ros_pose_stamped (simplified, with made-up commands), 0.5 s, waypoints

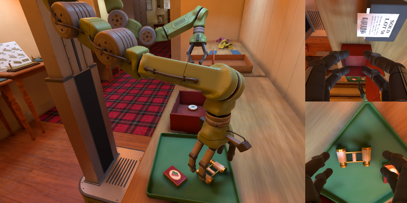R 605 -320 59, 1 -1 -100, -64 -76 0, 100, tips 18 -58 147, 18 58 146, -18 58 147, -18 -58 147. L 510 244 205, 0 -44 -90, 100 0 0, 25, tips 18 21 146, 18 -20 146, -18 -20 146, -18 20 146. Base. Camera 570 -697 466, -30 83 -47, 95 30 -8
right_pose: {position: {x: 0.6046, y: -0.3201, z: 0.0595}, orientation: {x: 0.939, y: -0.343, z: 0.004, w: 0.003}}
right_gripper: {position: 0.0997}
right_thumb: {thumb_x: 0.0184, thumb_y: -0.0578, thumb_z: 0.1467}
right_index: {index_x: 0.0184, index_y: 0.0579, index_z: 0.1464}
right_middle: {middle_x: -0.0184, middle_y: 0.0578, middle_z: 0.1466}
right_ring: {ring_x: -0.0184, ring_y: -0.0577, ring_z: 0.1466}
left_pose: {position: {x: 0.5099, y: 0.2444, z: 0.2049}, orientation: {x: 0.688, y: 0.690, z: -0.159, w: 0.159}}
left_gripper: {position: 0.0253}
left_thumb: {thumb_x: 0.0184, thumb_y: 0.0209, thumb_z: 0.1464}
left_index: {index_x: 0.0184, index_y: -0.0204, index_z: 0.1465}
left_middle: {middle_x: -0.0184, middle_y: -0.0204, middle_z: 0.1465}
left_ring: {ring_x: -0.0184, ring_y: 0.0204, ring_z: 0.1465}
base: {forward: 0.0000, left: 0.0000, turn_left: 0.000}

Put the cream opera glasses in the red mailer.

right_pose: {position: {x: 0.6046, y: -0.3201, z: 0.0215}, orientation: {x: 0.949, y: -0.314, z: 0.003, w: 0.003}}
right_gripper: {position: 0.1004}
right_thumb: {thumb_x: 0.0184, thumb_y: -0.0584, thumb_z: 0.1464}
right_index: {index_x: 0.0184, index_y: 0.0582, index_z: 0.1463}
right_middle: {middle_x: -0.0184, middle_y: 0.0574, middle_z: 0.1464}
right_ring: {ring_x: -0.0184, ring_y: -0.0579, ring_z: 0.1463}
left_pose: {position: {x: 0.5101, y: 0.2445, z: 0.2043}, orientation: {x: 0.688, y: 0.690, z: -0.159, w: 0.159}}
left_gripper: {position: 0.0257}
left_thumb: {thumb_x: 0.0184, thumb_y: 0.0211, thumb_z: 0.1464}
left_index: {index_x: 0.0184, index_y: -0.0207, index_z: 0.1466}
left_middle: {middle_x: -0.0184, middle_y: -0.0207, middle_z: 0.1466}
left_ring: {ring_x: -0.0184, ring_y: 0.0207, ring_z: 0.1466}
base: {forward: -0.0001, left: 0.0006, turn_left: 0.000}
